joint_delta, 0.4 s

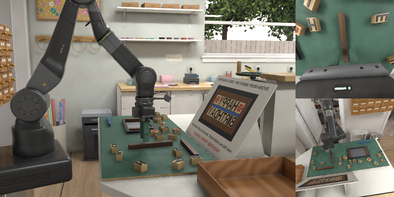R joints 15 33 104 0 43 -3, 430 -169 52, 0 0 -100, -21 -98 0, 29. Torso joints 482. Camera -27 -1054 355, 46 87 -16, 88 -47 0

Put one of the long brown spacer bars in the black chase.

R500521507500471501500
